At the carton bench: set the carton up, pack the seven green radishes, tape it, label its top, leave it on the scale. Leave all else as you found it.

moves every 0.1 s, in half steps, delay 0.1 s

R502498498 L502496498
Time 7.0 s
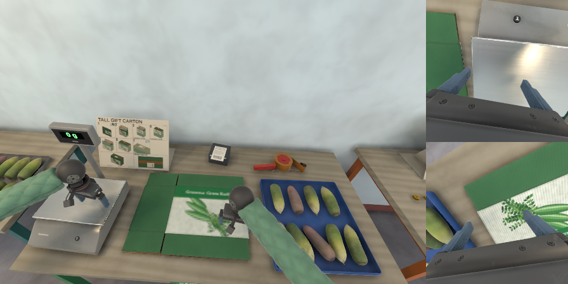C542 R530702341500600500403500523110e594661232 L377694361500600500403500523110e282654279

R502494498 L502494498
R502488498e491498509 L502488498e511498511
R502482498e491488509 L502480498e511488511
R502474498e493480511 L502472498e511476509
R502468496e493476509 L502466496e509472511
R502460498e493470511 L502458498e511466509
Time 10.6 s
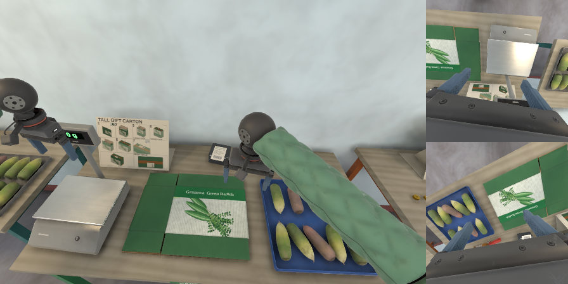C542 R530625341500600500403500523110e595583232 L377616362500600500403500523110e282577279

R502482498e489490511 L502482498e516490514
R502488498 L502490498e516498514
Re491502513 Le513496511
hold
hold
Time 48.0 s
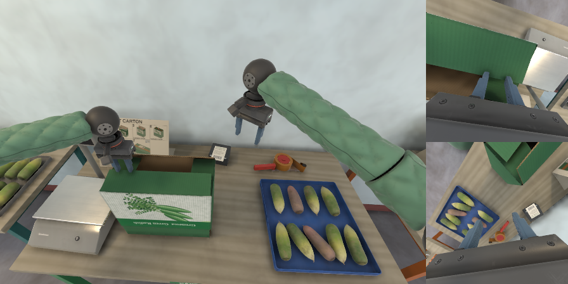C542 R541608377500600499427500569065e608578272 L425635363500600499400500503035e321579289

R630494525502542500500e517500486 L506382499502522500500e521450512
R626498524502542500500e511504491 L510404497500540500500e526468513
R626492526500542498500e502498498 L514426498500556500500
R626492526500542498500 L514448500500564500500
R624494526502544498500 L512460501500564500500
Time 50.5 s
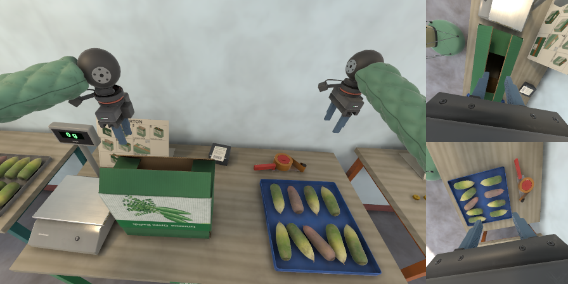C542 R614606392500600500503500600065e615574266 L436600364500600500503500600035e331566294

hold
hold
hold
L498496496
B502497502
B506493507
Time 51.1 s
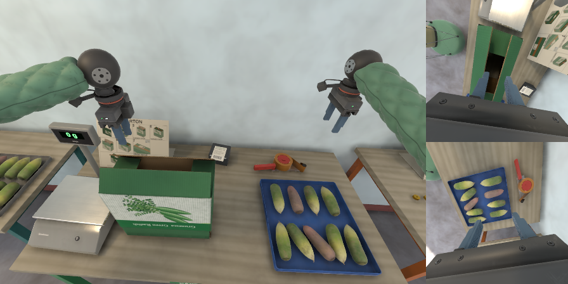C542 R613606392500600500503500600065e615574266 L436601364500600500503500600035e331566294

B511488512
B515484515
B518480519
B520477522
B522475523
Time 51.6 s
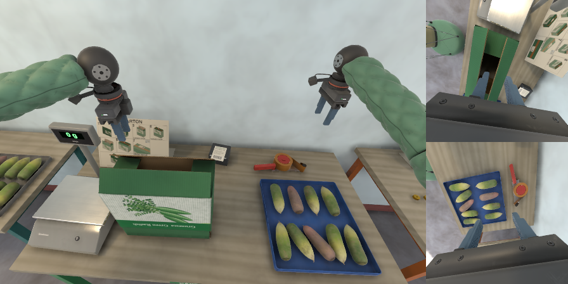C542 R608606408500600500497500600065e616574285 L433601370500600500497500600035e333566294

B523475524
B522476524
B521477522
B519479520
B516483517
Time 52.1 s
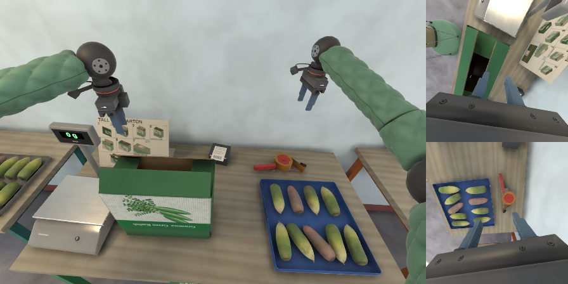C542 R599606432500600500489500599065e619574308 L428601378500600500489500599035e334566294

B512487513
B507491508
hold
hold
hold
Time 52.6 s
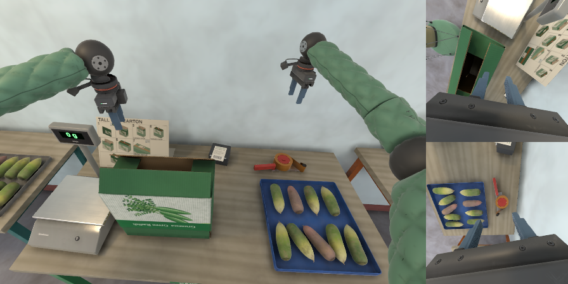C542 R595606440500600500485500599065e619574315 L426601381500600500485500599035e335566294

hold
hold
hold
hold
hold
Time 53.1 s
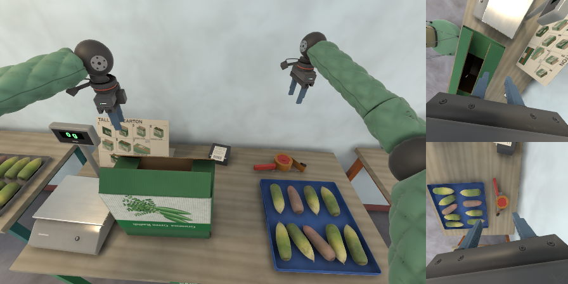C542 R595606440500600500485500599065e618574316 L426601381500600500485500599035e335566294

hold
hold
R497536494
R496580498
R498616500
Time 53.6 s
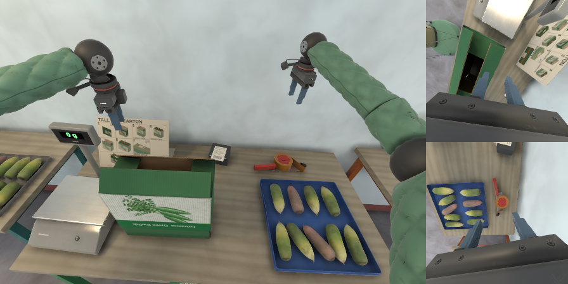C542 R595608440500600500485500599065e619575316 L426600381500600500485500599035e335566294

R496626500e482558514
R498630498e480554514
R496632496
R496630496
R496630496
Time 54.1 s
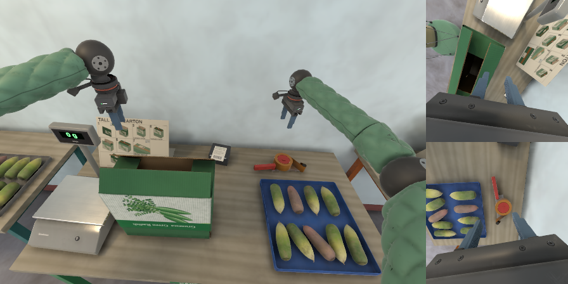C542 R595643441500600500485500599065e621590315 L426601381500600500485500599035e335566294

R498626498e460560519
R498624498e454556523
R498604498
R498590496
R500570496
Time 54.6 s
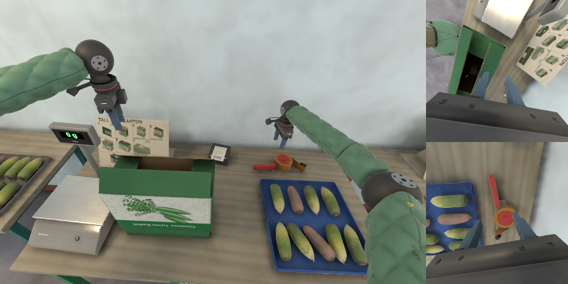C542 R595678441500600500485500599065e617605315 L426601381500600500485500599035e335566294

R498554496
R498528496
hold
R500494498
hold
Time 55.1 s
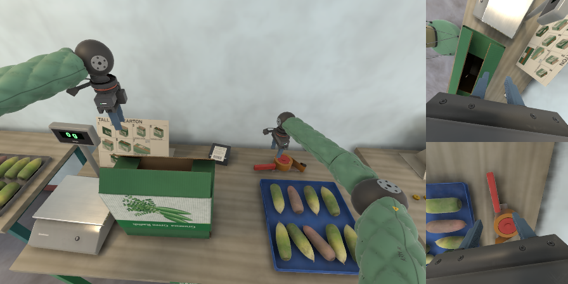C542 R595691441500600500485500599065e615611316 L426601381500600500485500599035e335566294

R500498498
R502520496
R504546496500502500500e454526519
R506568495500504500500
R507578495500504498500
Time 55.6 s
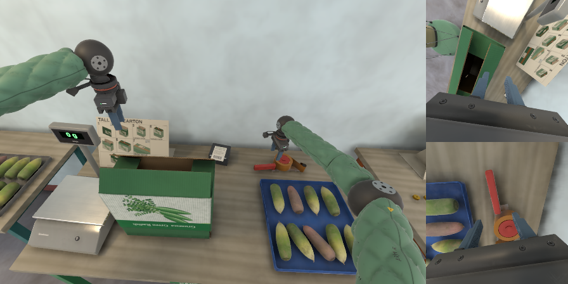C542 R596701441500600500487500599065e612615317 L426601381500600500485500599035e335566294

R505580493500504498500
R503572494
R501562494502502500500
R499554494
R497542494
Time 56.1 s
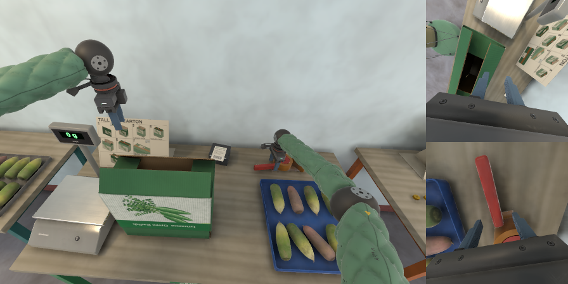C542 R597721440500600500489500599065e605625318 L426601381500600500485500599035e335566294

R497532494
R500514496
hold
R500494496
hold
hold
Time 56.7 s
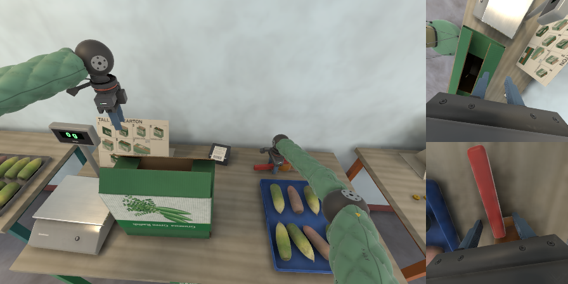C542 R597726440500600500489500599065e602628318 L426601381500600500485500599035e335566294

hold
hold
R498494498
hold
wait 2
R499494494500500500460
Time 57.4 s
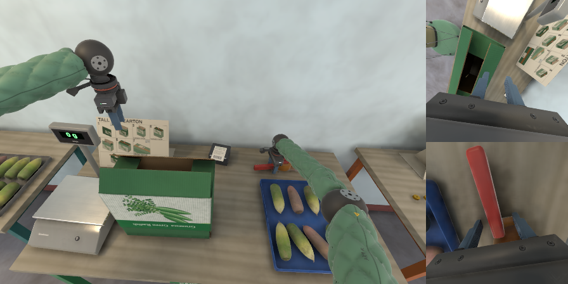C542 R597726440500600500489500599065e601628319 L426601381500600500485500599035e335566294

R499494494500500500460
R498494496500500500460
R498494496500500500465
hold
hold
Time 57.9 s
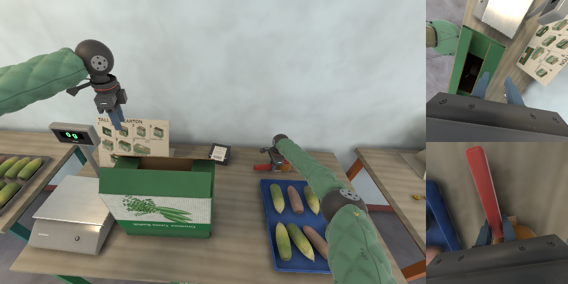C542 R597726440500600500489500599022e601628319 L426601381500600500485500599035e335566294

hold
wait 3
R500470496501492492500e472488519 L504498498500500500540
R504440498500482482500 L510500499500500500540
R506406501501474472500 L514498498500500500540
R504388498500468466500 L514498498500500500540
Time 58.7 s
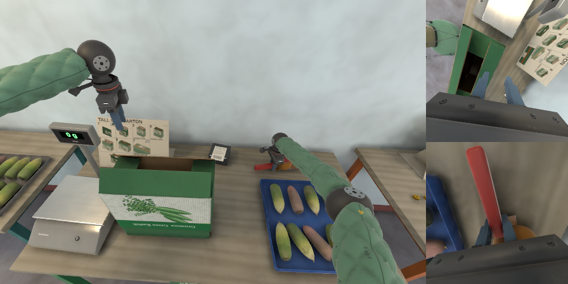C542 R598721440506600500483501599022e604624319 L427601382500600500485500599035e336566295

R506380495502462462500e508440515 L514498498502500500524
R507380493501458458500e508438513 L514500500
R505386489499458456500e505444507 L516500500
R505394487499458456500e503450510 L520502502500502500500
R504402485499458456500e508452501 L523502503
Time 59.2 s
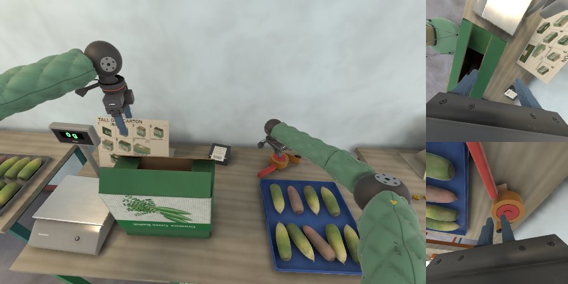C542 R599688439543589511448515584000e617601316 L432602382500600500485500599080e340566298

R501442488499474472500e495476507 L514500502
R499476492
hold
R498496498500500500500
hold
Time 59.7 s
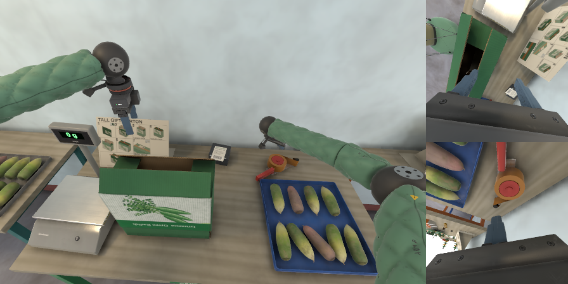C542 R600679437555581518439525575000e620597315 L435602383500600500486500599080e341566299

R497498494500502504540
R493510489496506519540
R488526485492512533540
R484538482491516545540
R482542480490518552525
